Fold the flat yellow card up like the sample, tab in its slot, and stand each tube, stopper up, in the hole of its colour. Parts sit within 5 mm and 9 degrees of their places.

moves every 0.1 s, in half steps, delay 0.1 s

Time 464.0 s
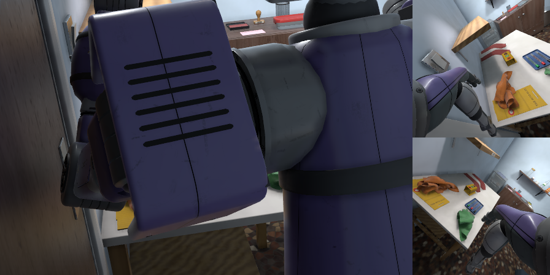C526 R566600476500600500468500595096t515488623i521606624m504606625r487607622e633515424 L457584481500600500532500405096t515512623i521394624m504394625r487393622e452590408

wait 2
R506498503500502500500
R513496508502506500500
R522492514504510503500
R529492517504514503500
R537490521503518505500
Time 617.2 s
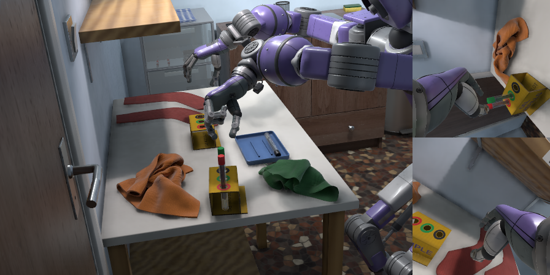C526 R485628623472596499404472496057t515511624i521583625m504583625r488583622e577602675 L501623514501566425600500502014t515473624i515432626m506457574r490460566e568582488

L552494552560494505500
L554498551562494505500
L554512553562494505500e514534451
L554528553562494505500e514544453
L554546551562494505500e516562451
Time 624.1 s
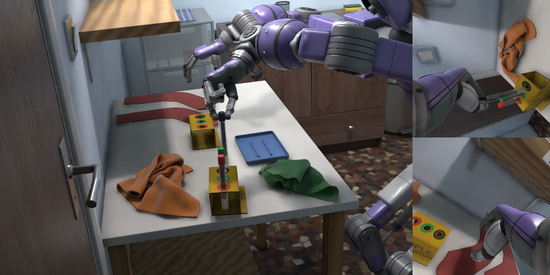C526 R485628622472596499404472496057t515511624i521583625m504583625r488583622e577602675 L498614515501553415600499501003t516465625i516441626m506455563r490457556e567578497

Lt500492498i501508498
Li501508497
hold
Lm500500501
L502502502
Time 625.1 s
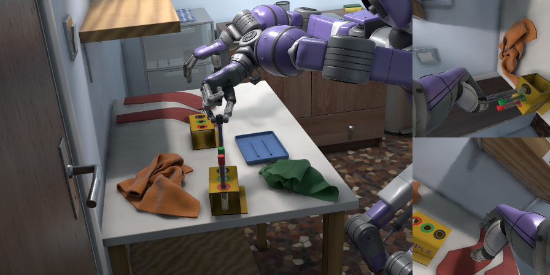C526 R485628622472596499404472496057t515511624i521583625m504583625r488583622e577601675 L498616516499553415600502501003t516466625i516440625m507455564r490457556e566582496

hold
hold
L502500500
Le498510496
L502500500
L502504500
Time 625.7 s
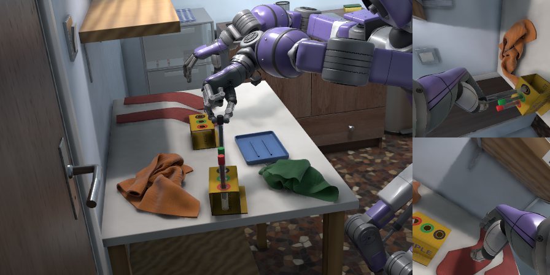C526 R485628623472596499404472496057t515511624i521583625m504583625r488583622e577601675 L498616516499553415600502501003t516466625i516440625m507455564r490457556e566583496

L502504500
L500506500
L500506500
L500506500
hold
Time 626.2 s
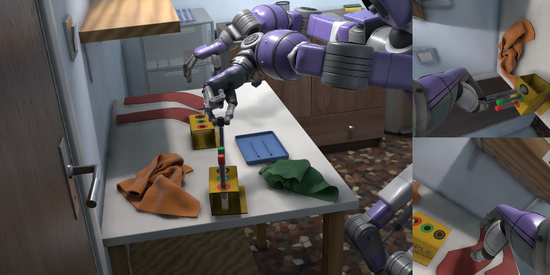C526 R485628622472596499404472496057t515511624i521583625m504583625r488583622e577601675 L499618516499553415600502501003t516466625i516440625m507455564r490457556e565584496

hold
hold
L500512500
L498526498500500498500
L496538498
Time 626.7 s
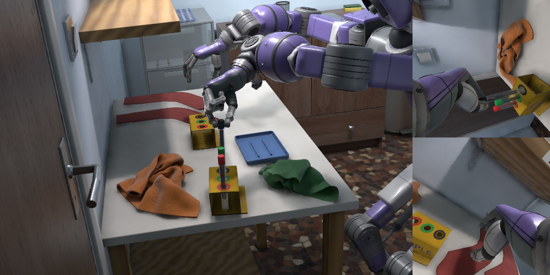C526 R485628623472596499404472496057t515511624i521583625m504583625r488583622e577601675 L498621516500553415600502501003t516466625i516440625m507455564r490457556e565585496

L496544498502500498500
L498544498502500498500
L498538498502500498500
L498528500
L500516500
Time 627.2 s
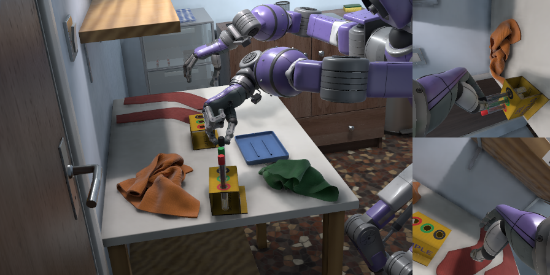C526 R485628622472596499404472496057t515511624i521583625m504583625r488583622e577601675 L498631515501554416600500501003t516466625i516440625m507455564r490457556e564591495

L500508500
hold
L500500500
hold
hold
Lt501494498i501506498
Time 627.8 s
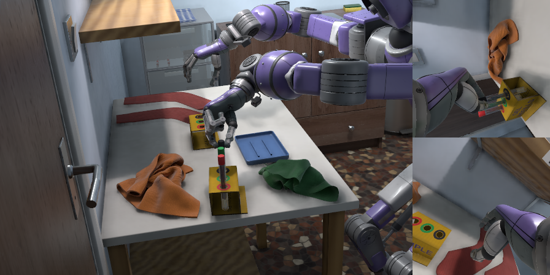C526 R485628622472596499404472496057t515511624i521583625m504583625r488583622e577601675 L498632515500554416600500501003t516466625i516440625m507455564r490457556e564592495

Lt500498499i500502499
Lt500501500i500499500
Lt500501500i500499500
Lt500502500i500498500
Lt500503500i500498500
Lt500506500i500495500m500501502r500501502
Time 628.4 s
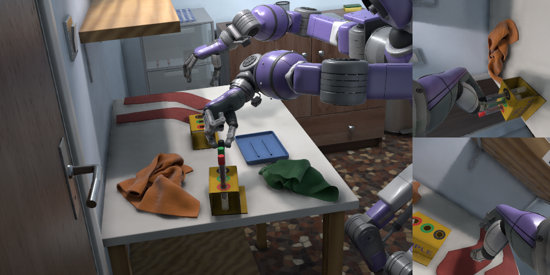C526 R485628622472596499404472496057t515511624i521583625m504583625r488583622e577601675 L498632515500554416600500501007t516468625i516438625m507455564r490457556e564592495

Lt499509500i499492500m500502504r500501505
Lt499507500m500501503r500503506
Lm500502505r500502506
Lt500501500i500499500m500500506r500501505
Lr500500504
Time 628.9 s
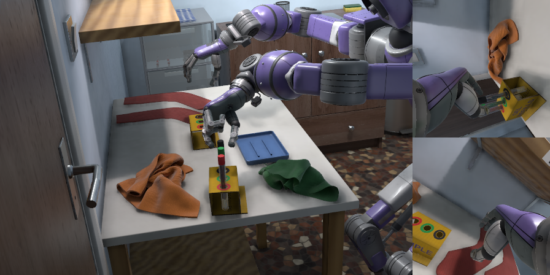C526 R485628622472596499404472496057t515511624i521583625m504583625r488583622e577601675 L498632515500554416600500501018t515477625i515430625m507457569r490460563e564592495

Lm500499504
L500496502
L500490504
L501476510e500504502
L500462518
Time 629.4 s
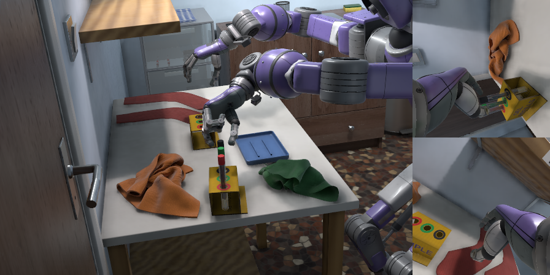C526 R485628622472596499404472496057t515511624i521583625m504583625r488583622e577601675 L498629517500554416600500501019t515477625i515430626m507457574r490460566e564592496

L499454534
L500450550
L500454570
L500462574
L499472562
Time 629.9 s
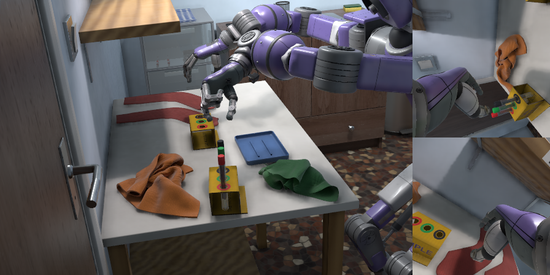C526 R485628623472596499404472496057t515511624i521583625m504583625r488583622e577601675 L498617531501554416600500501019t515477625i515430626m507457574r490460566e563588509

L499482540
L500492520
hold
L500500500
hold
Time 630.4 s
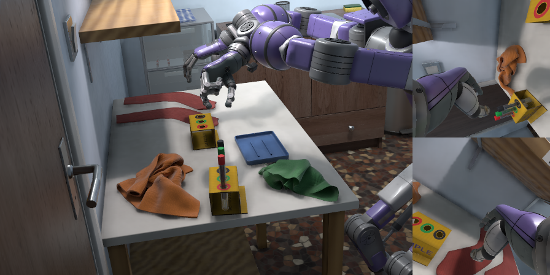C526 R485628622472596499404472496057t515511624i521583625m504583625r488583622e577601675 L498615537501554416600500501019t515477625i515430626m507457574r490460566e563587515

hold
hold
hold
hold
hold
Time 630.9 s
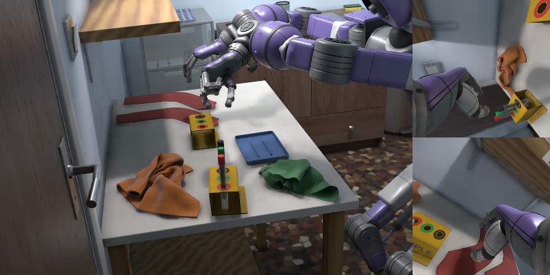C526 R485628622472596499404472496057t515511624i521583625m504583625r488583622e577601675 L498615537500554416600500501019t515477625i515430626m507457574r490460566e563587515

hold
hold
hold
hold
hold
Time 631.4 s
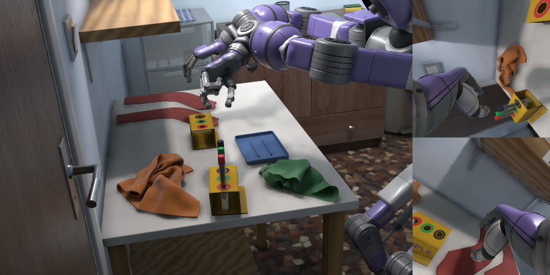C526 R485628622472596499404472496057t515511624i521583625m504583625r488583622e577601675 L498615537500554416600500501019t515477625i515430626m507457574r490460566e563587515

done
